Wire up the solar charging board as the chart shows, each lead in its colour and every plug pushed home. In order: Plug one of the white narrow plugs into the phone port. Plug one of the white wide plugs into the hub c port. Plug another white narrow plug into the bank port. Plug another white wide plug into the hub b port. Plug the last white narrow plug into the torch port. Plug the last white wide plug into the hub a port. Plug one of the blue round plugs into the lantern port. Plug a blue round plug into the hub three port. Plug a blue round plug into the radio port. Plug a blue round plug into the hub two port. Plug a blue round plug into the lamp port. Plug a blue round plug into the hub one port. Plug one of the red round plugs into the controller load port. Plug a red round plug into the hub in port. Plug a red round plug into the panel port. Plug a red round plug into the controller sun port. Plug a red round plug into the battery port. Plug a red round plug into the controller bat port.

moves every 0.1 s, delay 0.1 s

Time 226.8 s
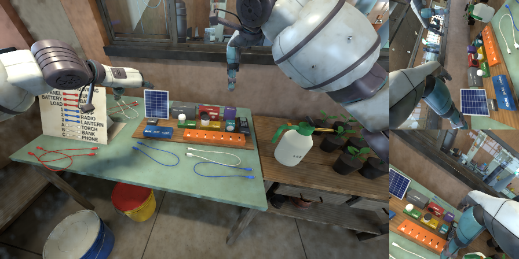C542 R532551379499600501515499599085t521486652i522629653m508554593e614554298 L438566382480570568409513460085t521514652i522371653m508445593e333538268

L498502501501501501500e499497498
L498502500e498498497
L498501500
hold
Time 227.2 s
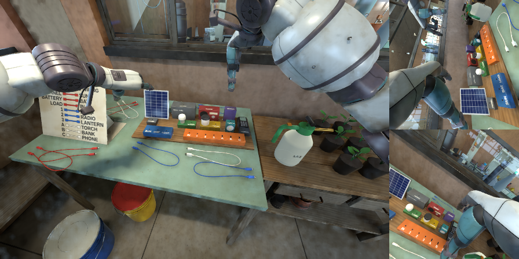C542 R532551378499600501515499599085t521486652i522629653m508554593e614554298 L437567382480569569409512461085t521514652i522371653m508445593e333537267

hold
L500500500501500500500
hold
hold
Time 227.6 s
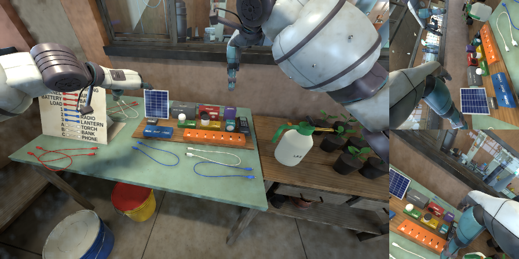C542 R532550378499600501515499599085t521486652i522629653m508554593e614554298 L437567382480569570409513461085t521514652i522371653m508445593e333537266

hold
hold
R496509496500495500500t500501500i500492502 Lt500499500i500509502
R491520491500490500500t500505501i500488502 Lt500496501i500512502
R487530486500486500500t500508501i500486501 Lt500492501i500514501
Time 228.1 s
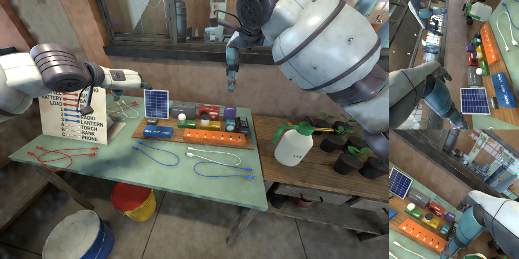C542 R531552377499600501511499599082t522487652i522625654m508554593e615554298 L437566382480568570409513461082t522513652i522376654m508445593e333537266

R485533484500483500500t500510501i500488500 Lt500490501i500511500
R484536483500482500500t500510500i500490500 Lt500489500i500510500
R483538483499481500500t499510500i499490499e510524486 Lt500490500i500510500
R483539483499481500500t500510500i500489493e509522486 Lt500490500i500511500
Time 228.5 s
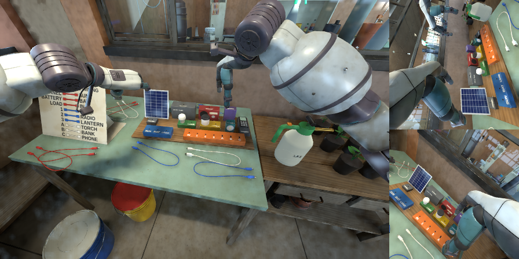C542 R524568370500600501484499599060t522501653i522607654m508554593e619566293 L437567382480568570409513461060t522499653i522393654m508445593e333537266

R483538482499480500500t500511500i501489488 Lt500489500i500511500
R483538482500481501500t501510497i503490484 Lt500488500i500511500
R483539483500481501500t501511491i503491488 Lt500488500i500511500
R483539483499481500500t502511484i502491493 Lt500489500i501511500
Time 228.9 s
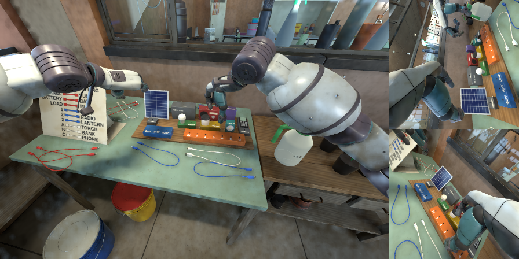C542 R518582364500600501461499592041t522512652i524594639m508554593e620573289 L437567382480568570409513461042t522487653i522405654m508445593e333537266

R483539482499480500500t501510483i501491498 Lt500490500i501511500
R482538482500480501500t501509488i501494499 Lt500490500i501510500
R483538482500481501500t501509495i501495500e502518489 Lt500490500i500504500
R483538483499481500500t500509499i500495500 Lt500490500i500503500
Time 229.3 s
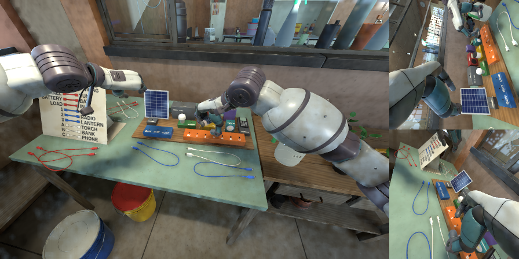C542 R510600356500600501435499576022t524527633i526583635m508554593e621584283 L437567382480568570409513461021t522473653i523418655m508445593e333537266

R483538483499481500500t500507500i500496500 Lt500501500i499500500
R483538483499481500500t500503500 Lt500495498i501509498m500500498
R484537484500482500500t500501500 Lt500499500i500501500m501500500
R486534485500486501500t500502500 Lt500496500m500500501
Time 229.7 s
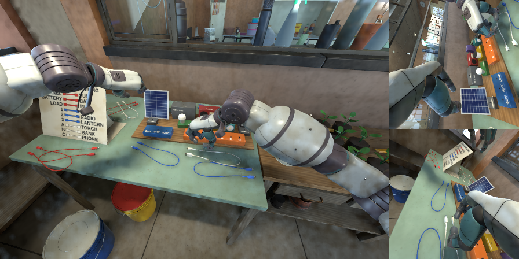C542 R504613350501600500419500558013t524533633i526580635m508554593e620589281 L437567382480568570409513461015t522469652i524422654m508445592e333537266

R487533486499490501500t500504500 Lt500498501
R489529489t500501499i500498499m500500499 Lt500499500
R491526491500498500500t501504498i501495498m500500497 Lt501489497i502511497m500500498
R495516494t500501500i500499500m499500500 Lt500499500i500500501m501500500
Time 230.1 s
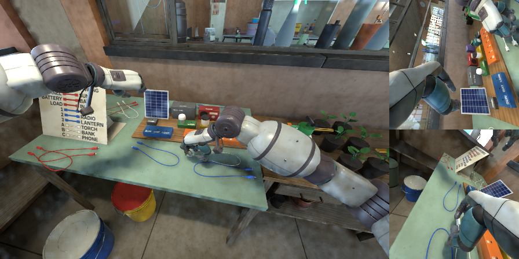C542 R498626345500600500412500548010t524536633i526579635m509554593e618596278 L437567382480568570409513461013t522466653i523420654m508445593e333537266

Rt500502500i500498500m500500499 Lt500496500i500502500m500500499
R500500500t500500501i500503501m500500502 Lt500491498i501507498m500500497
Lt499501501i499497500m500500501
Lt499504501i499495501
